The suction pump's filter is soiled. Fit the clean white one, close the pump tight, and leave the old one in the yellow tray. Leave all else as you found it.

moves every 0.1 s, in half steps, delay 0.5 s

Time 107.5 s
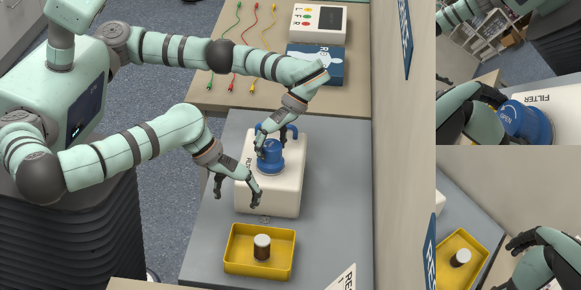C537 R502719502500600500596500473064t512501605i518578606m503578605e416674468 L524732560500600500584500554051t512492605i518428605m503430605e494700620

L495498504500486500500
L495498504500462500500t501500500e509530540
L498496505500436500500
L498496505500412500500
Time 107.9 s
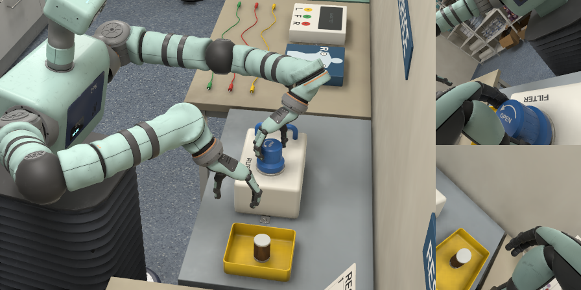C537 R502719502500600500596500473064t512501605i518578606m503578605e416675468 L525732560500600500584500554062t512497605i518423605m503424606e494700620

L497498503500398500500
L499498503497396499500
L498496501497396499500
L496496502498396501500
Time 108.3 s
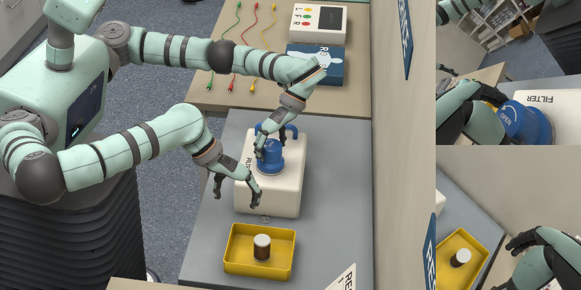C537 R502718501500600500596500473064t512501605i518578606m503578605e415674468 L524732560500600501572499570063t512498605i518423605m503424606e496703625

L496496502498396501500e501472522
L498498501498396501500
L498498501500394500500
L497496499500394500500
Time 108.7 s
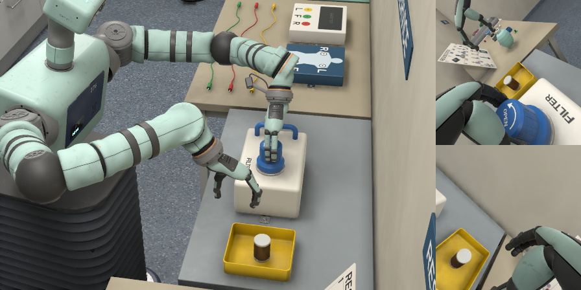C537 R502718502500600500596500473064t512501605i518578606m503578605e415674468 L525732561500600501503499600062t513498605i518423605m504424606e497707645

L497496499499394498500
L498496501499394498500
L498496501500394500500e482436407
L498496501503394501500
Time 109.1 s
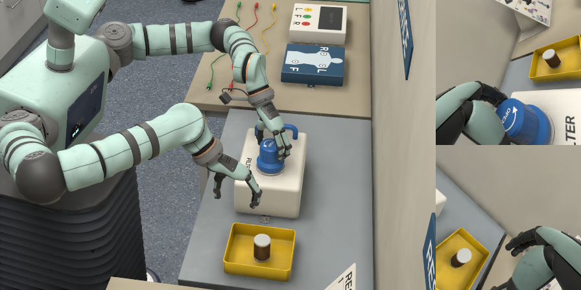C537 R502719502500600500596500473064t512501605i518578606m503578605e416675468 L524732561499600501423499564062t513498605i518423605m504424606e497698649

L498494501502404499500t500495500i500505500m500505500
L496494502502424499500t500490500i500511500m500511500
L497496503500450500500t500489500i500512500m500512500
L497498503500478500500t500491500i500505500m500505500
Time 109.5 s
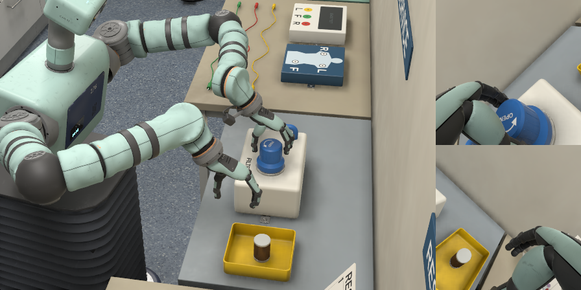C537 R502719502500600500596500473064t512501605i518578606m503578605e416675468 L524732560500600499401500489062t513498605i518423605m504424606e495685633

Lt501495500i500503500m500502499e494496487
L497500503t502481498i499511499m500506498
L498500501500514500500t503468493i499520496m500511497e502502505
L499500503500538500500t503465491i499523495m500512497
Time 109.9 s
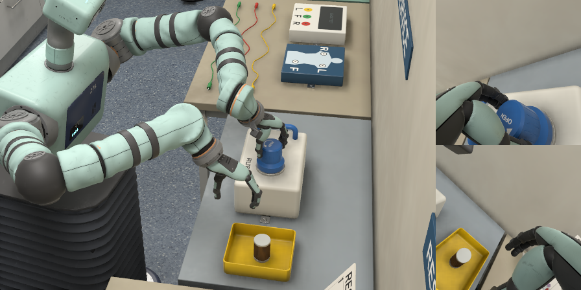C537 R502719501500600500596500473064t512501605i518578606m503578605e416674468 L524732560500600500421500438051t513493605i518430605m504430606e490677620

L499500503498564501500t503464490i500525494m501514497
L499500503498588501500m501514497
L499500503500602500500t502465490e534568590
L498500501500604500500
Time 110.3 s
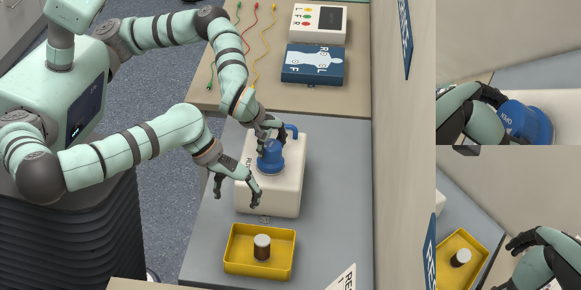C537 R502719501500600500596500473064t512501605i518578606m503578605e416674468 L524732560500600501422501437047t513491605i517431605m503432605e489674618

L498498501498604501500t502467491i499524495
L496498502498606501500t502468492i499522495m500513497
L496498502500606500500t502470493i499521496m500512498
L496498502500606500500t502471493i499520496
